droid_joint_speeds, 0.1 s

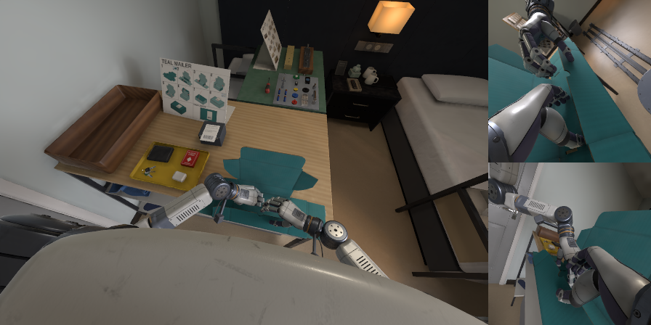R joints -15 37 -31 108 111 -34 -82, 304 -44 954, 5 67 -74, 45 65 61, 47, tips 19 15 124, 21 76 126, 4 77 125, -12 77 122, -28 80 109. L joints 1 26 -39 109 41 -59 -51, 357 45 897, 19 1 -98, -8 100 0, 80, tips 14 0 125, 19 -96 125, 4 -94 125, -12 -95 122, -27 -96 107. Torso joints 903. Base. Head 11 57. Camera 114 12 1601, 53 11 -84, 20 -98 0

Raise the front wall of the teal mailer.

[0.10, -0.07, 0.00, -0.17, 0.05, -0.11, -0.03, 0.58, -0.007, 0.012, -0.001, 0.000, 0.000, 0.000, 0.000, 0.000, 0.000, 0.000, 0.000, 0.000, 0.000, 0.000, 0.000, 0.00, 0.00, 0.00, 0.00, 0.00, 0.00, 0.00, 0.18, 0.000, 0.000, 0.000, 0.000, 0.000, 0.000, 0.000, 0.000, 0.000, 0.000, 0.000, 0.000, 0.000, 0.000, 0.000, 0.000, 0.000, 0.000, 0.00, 0.00, 0.00]
